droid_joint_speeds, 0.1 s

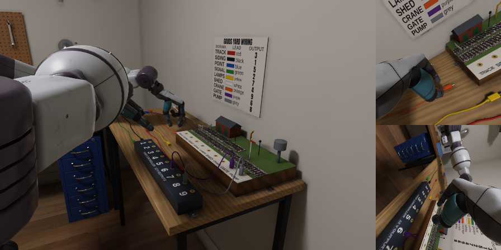R joints 107 62 -85 135 54 -43 -19, 621 -87 182, 67 1 -75, -1 100 0, 17, tips 21 32 154, 23 84 155, 9 55 92. L joints 81 44 -52 94 45 -69 41, 852 228 56, -1 -9 -100, -100 2 1, 9, tips 21 -37 153, 24 -79 155, 8 -54 93. Torso joints 429. Base. Camera 417 -832 445, 41 85 -33, 90 -43 1

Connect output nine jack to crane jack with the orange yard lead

[0.00, 0.00, 0.00, 0.00, 0.00, 0.00, 0.00, 0.85, 0.000, 0.000, 0.000, 0.000, 0.000, 0.000, 0.000, 0.000, 0.000, -0.08, -0.06, -0.03, -0.04, -0.10, 0.07, 0.04, 0.92, 0.000, 0.000, 0.000, 0.000, 0.000, 0.000, 0.000, 0.000, 0.000, 0.000, 0.000, 0.000, 0.00]
